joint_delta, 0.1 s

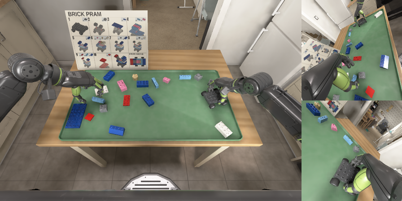R joints 26 54 -32 98 52 -57 10, 511 -315 38, 0 1 -100, 96 28 0, 61, tips 15 7 124, 24 84 125, 6 83 125, -10 40 66, -22 39 60. L joints 29 57 -24 115 78 -74 -18, 428 234 141, 0 0 -100, -57 82 0, 50, tips 15 -14 124, 24 -79 125, 6 -79 125, -10 -40 66, -21 -39 59. Torso joints 457. Base. Head 0 55. Camera 95 0 595, 57 0 -82, 0 -100 0

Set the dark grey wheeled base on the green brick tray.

R500500500500500500500482t501525497i499490499m500492498r500500497l501500497 L498501501502500501501501t500500500i500500500m500500500r501500500l500500500 B500500500 E501500
